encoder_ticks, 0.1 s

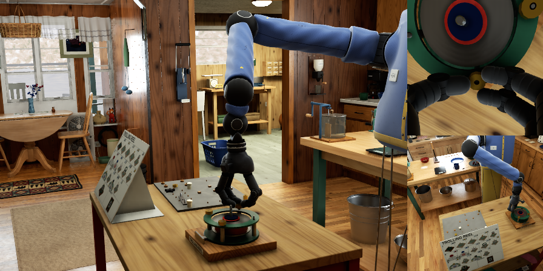R joints 104 12 -124 100 -55 10 -136, 720 47 937, -3 4 -100, 68 -73 -5, 10, tips 0 -17 159, 15 17 160, -15 13 160. Torso joints 800. Base. Camera 1014 1394 1396, -13 -98 -17, -99 14 -3
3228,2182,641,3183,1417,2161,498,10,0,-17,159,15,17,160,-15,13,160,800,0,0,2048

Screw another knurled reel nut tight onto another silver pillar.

3198,2203,686,3187,1379,2124,775,0,0,-13,157,15,10,157,-15,11,159,800,0,0,2048
